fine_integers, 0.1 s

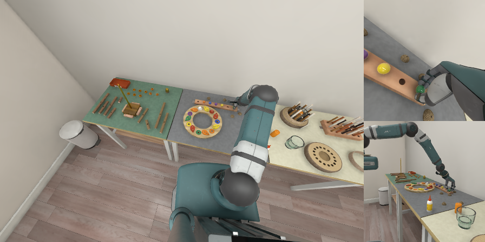R 709 -219 32, 1 0 -100, 94 -34 1, 19, tips 15 27 124, 24 61 126, 7 62 126. Base. Camera 9 178 873, 53 4 -85, 7 -100 0
70863,-21930,3195,25709,17989,62,1933,1498,2719,12436,2399,6107,12609,654,6197,12566,0,0,0

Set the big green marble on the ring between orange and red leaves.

70815,-21922,3142,25712,17996,58,350,1583,3684,12245,2322,5636,12424,614,5834,12386,-3,0,1
